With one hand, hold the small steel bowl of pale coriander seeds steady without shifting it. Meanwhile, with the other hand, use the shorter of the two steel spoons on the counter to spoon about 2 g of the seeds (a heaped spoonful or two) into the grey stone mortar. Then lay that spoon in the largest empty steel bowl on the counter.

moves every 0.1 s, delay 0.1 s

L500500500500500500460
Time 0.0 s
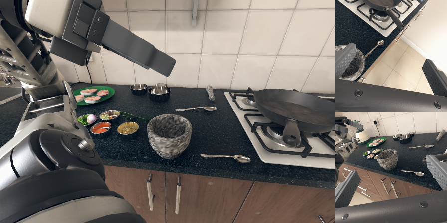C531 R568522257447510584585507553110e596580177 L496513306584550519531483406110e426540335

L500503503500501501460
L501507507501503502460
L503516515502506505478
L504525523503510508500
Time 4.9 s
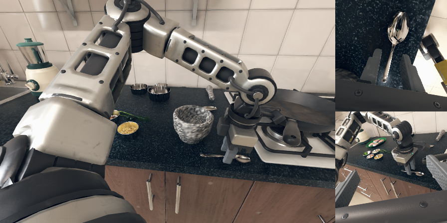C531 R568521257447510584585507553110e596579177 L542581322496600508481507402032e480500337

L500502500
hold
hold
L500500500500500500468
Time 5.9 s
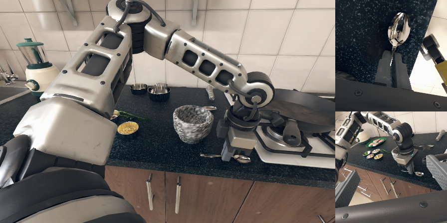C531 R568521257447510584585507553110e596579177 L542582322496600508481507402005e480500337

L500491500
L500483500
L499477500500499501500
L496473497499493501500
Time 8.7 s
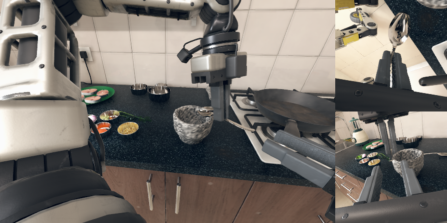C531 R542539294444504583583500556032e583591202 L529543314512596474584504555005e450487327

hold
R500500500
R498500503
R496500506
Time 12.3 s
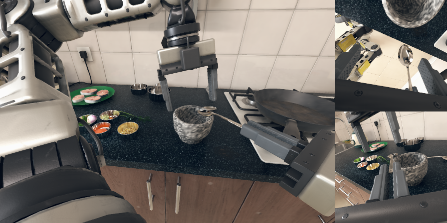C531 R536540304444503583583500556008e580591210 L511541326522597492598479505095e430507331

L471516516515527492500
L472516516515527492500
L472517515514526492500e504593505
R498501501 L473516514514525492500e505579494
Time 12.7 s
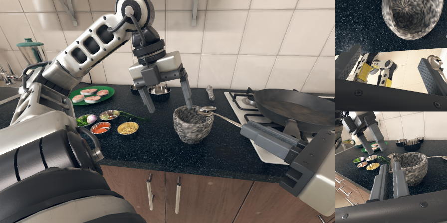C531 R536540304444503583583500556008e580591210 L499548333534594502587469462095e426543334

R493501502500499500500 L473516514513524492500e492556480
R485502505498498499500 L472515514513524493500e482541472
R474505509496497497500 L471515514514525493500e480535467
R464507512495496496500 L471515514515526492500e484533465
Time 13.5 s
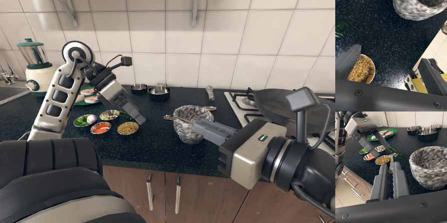C531 R511545312437518576577500564008e572586227 L475562345560580502526483405095e414574308

R458508514494495495500 L474514511514524492500e485500475
R464507512495496496500e489485523 L478512510511520493500e488497482
R475505508497498497500e497485515 L484508507508514495500e492496489
R487503505498499499500e501489509 L491505504505509497500e496497494
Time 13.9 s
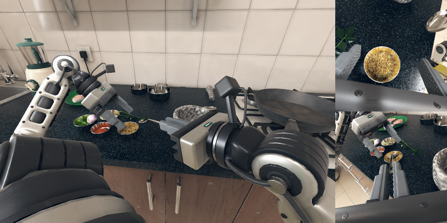C531 R497548317435527571574500568008e567582235 L466566349567574496498496400095e410574301

R495501502
hold
L500500500
hold
R500500500 L500501500
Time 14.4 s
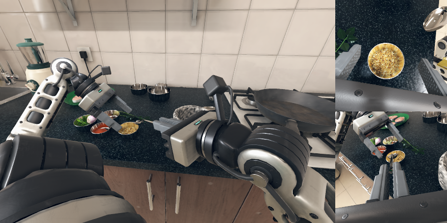C531 R494548318434528570573500568008e567579238 L465567349568573495493500400095e409573300

L501504500e497498496
L503510501e495496493
L504516501e494498490
L505520501e497502490
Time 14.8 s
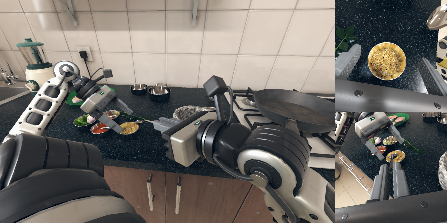C531 R494548318434528570573500568008e567579238 L465570350568573495493500400095e408572298

L505519501
L504516501
L502513500
L501509500
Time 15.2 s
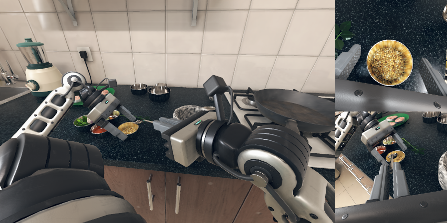C531 R494548318434528570573500568008e567579238 L467578350568573495493499400095e407574294

L501505500
L501503500
hold
hold
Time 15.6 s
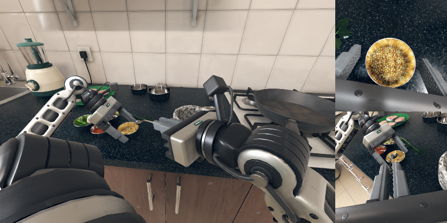C531 R494548318434528570573500568008e567579238 L468580350568573495493500400095e407574294

L500500500500500500474
hold
hold
hold
hold
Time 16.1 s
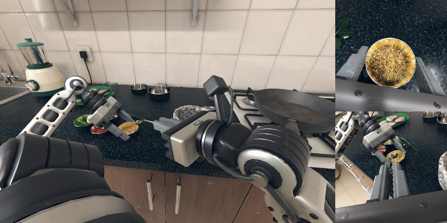C531 R494548318434528570573500568008e567579238 L468580350568573495493500400073e407574294

L500500500500500500496
hold
hold
R496503505498499498500e504489506
R491506511495499495500e507477513
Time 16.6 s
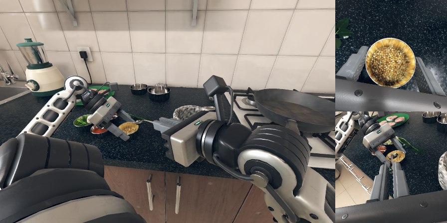C531 R494548318434528570573500568008e567579238 L468580350568573495493500400073e407574294

R484511519492498492500e505463522
R479515525490498490500e499454527
R480518525491498491500e495456524
R484518521493499493500e492465518
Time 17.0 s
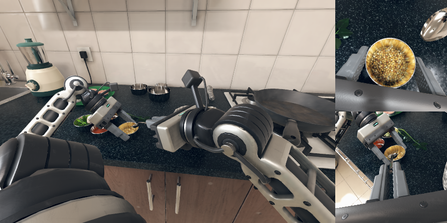C531 R488553326436542565571500570008e568565246 L468580350568573495493500400073e407574294

R489518515496500496500e492482510
R491517510
R493515507501501501500e496503501
R493514506502501502500e499501500
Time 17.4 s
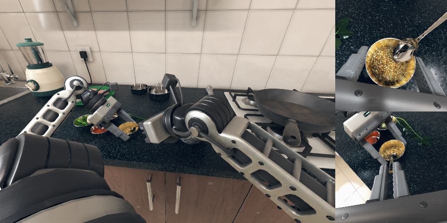C531 R483560333439551561571500571008e565556251 L468580350568573495493500400073e407574294

R494511506504502503500e499504499
R494508505506502505500
R495511502508502508500
R497513500511502511500
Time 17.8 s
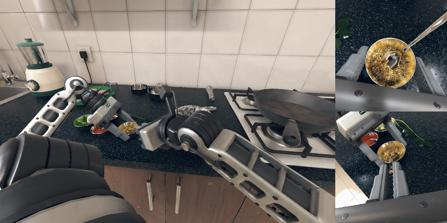C531 R480565335438544565573500569008e564559251 L468580350568573495493500400073e407574294

R499514499513502512500
R500513497513501512500
R502509497512500511500
R503504498510500509500
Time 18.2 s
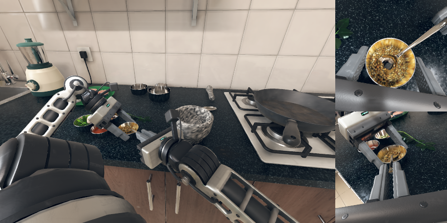C531 R479571334434518573574500567008e564576242 L468580350568573495493500400073e407574294

R502499499507499507500
R503497498506499505500
R504494497506499505500
R504493496505499505500
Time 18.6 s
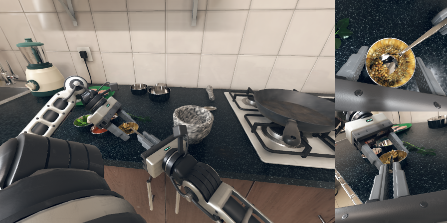C531 R480571334432505573574500568008e564579239 L468580350568573495493500400073e407574294

R506491495506500506500
R507489494507500507500
R508488492508500507500
R509487491508499507500
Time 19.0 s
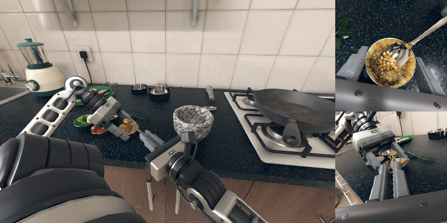C531 R482567332432492573573500568008e566580237 L468580350568573495493500400073e407574294

R510487491508499507500
R510488491507499507500
R507491493505499505500
R504495496503499503500
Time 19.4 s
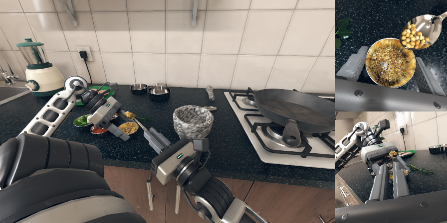C531 R487562328433477570572500569008e570581234 L468580350568573495493500400073e407574294

hold
R501499500
hold
R500500500
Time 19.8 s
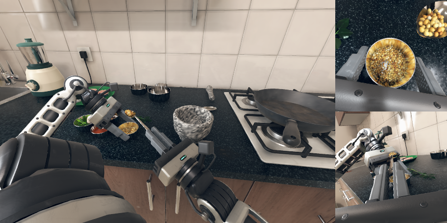C531 R488561327433473569572500570008e571580234 L468580350568573495493500400073e407574294

hold
hold
R504499500500501500500
R508499499500503500500
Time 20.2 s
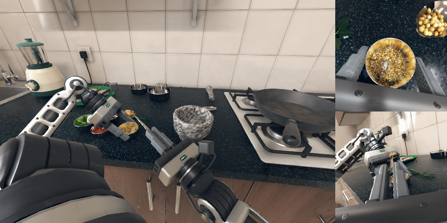C531 R488561327433473569572500570008e571580234 L468580350568573495493500400073e407574294

R516498497499505500500
R522496496498508499500
R528495496498510499500
R532495495498511499500
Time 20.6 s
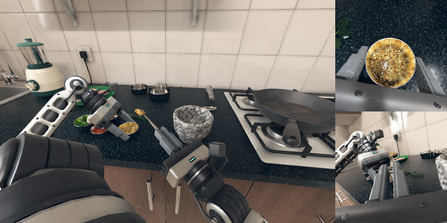C531 R495559325439476576578501563008e571586228 L468580350568573495493500400073e407574294

R534495496498511499500
R533495496498511499500
R532495497498512498500
R532495497498512498500
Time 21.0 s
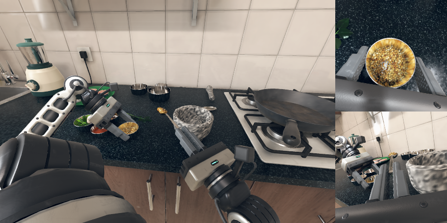C531 R510557324452479585587501549008e566596218 L468580350568573495493500400073e407574294

R532495498498511497500
R532495499498511494500e488508493
R528496499499509489500
R523498500500506485500
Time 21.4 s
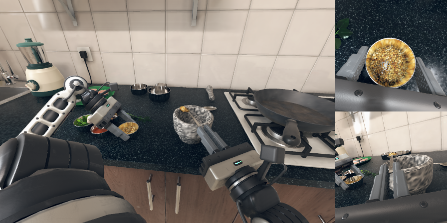C531 R523555323466485593594495534008e560601213 L468580350568573495493500400073e407574294

R516500501501503480500
R508503501502500475500
R503503501503497473500
R502502501502495473500
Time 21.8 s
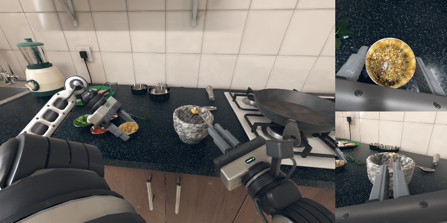C531 R529556323464495593586460531008e574594214 L468580350568573495493500400073e407574294

R502500501503494472500
R503499501504493470500
R503498502504492470500
R503497502504491470500
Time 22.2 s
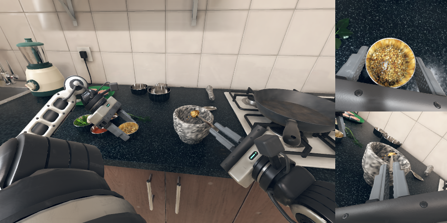C531 R530556323457506590562430535008e587581216 L468580350568573495493500400073e407574294

R502497502504491469500e530436509
R501497502504491469500
R500496502504491469500
R500496502504491470500
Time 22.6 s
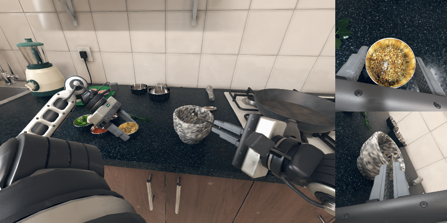C531 R531555324452522585519409535008e599555220 L468580350568573495493500400073e407574294

R498496501504492470500
R497497501504492471500
R497498501503493477500
R499498501502496485500
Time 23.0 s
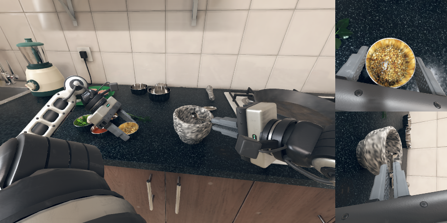C531 R530553325455538581475408529008e600532224 L468580350568573495493500400073e407574294

R499499500501498493500
R500499499500499498500
R501494498
R500486496
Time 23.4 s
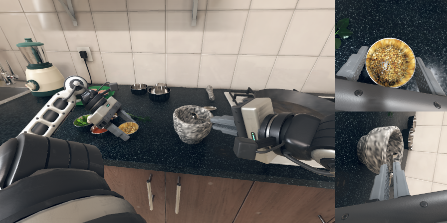C531 R530552325456542580465410528008e599525224 L468580350568573495493500400073e407574294

R495478494497502504500
R488475494493504509500
R479481498488506514500
R473488502485508517500e486491517
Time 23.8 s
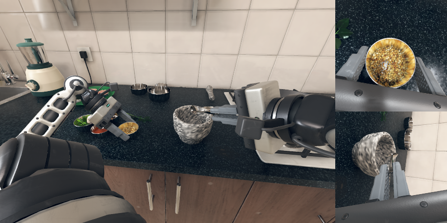C531 R527544323456543578474410535008e598521224 L468580350568573495493500400073e407574294

R471492504484509519500e484492519
R471492504484509519500e484496519
R472493505484509519500
R472494505485509519500
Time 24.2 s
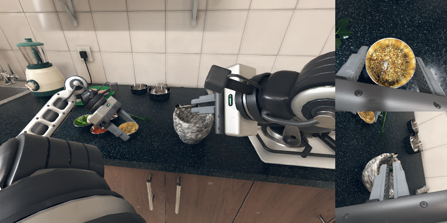C531 R513539325452550572508421560008e590517234 L468580350568573495493500400073e407574294

R473495505485509520500
R474495505484508520500
R475496506484508519500
R475500506484509519500
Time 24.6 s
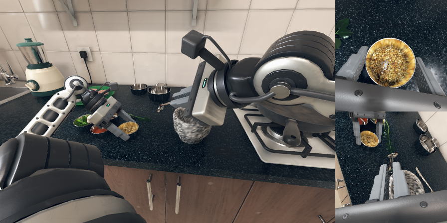C531 R503538327447552567534440573008e585518239 L468580350568573495493500400073e407574294

R475507505484509519500
R476515505485509519500
R477525505485509519500
R478532505485508518500
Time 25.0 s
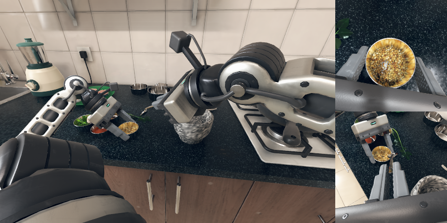C531 R492542329441551563557471577008e578522246 L468580350568573495493500400073e407574294

R479536504487507516500
R481534504490506513500
R486528505494504508500
R490521506
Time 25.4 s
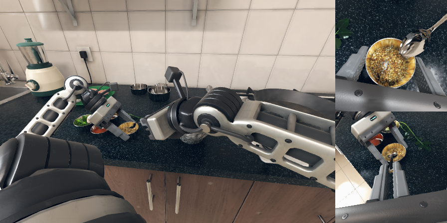C531 R484556331436549560568499573008e573532250 L468580350568573495493500400073e407574294

R491517506e491505505
R491516505501501501500
R492512505503502503500
R493510504505502505500
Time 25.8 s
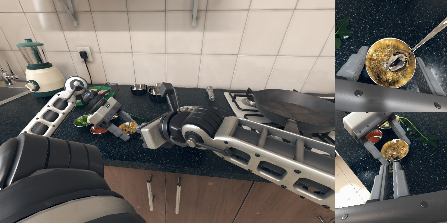C531 R480565333436547561569500572008e570536252 L468580350568573495493500400073e407575294

R495511502509502509500
R498514500512502512500
R501514498513502514500
R503513498513501513500
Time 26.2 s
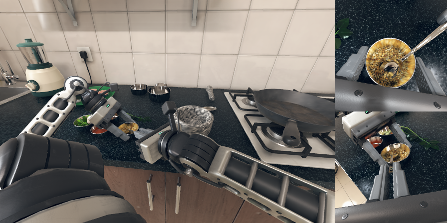C531 R478569334433528568571500570008e570550250 L468580350568573495493500400073e407575294

R503508498512500510500
R503502499509500508500
R504497499506500507500
R505494498506499506500
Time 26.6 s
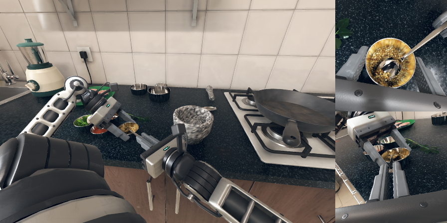C531 R479572333430507571571500570008e568570243 L468580350568573495493500400073e407575294

R506493498506499505500
R507492497506499506500
R507490496506500506500
R507490496506500506500
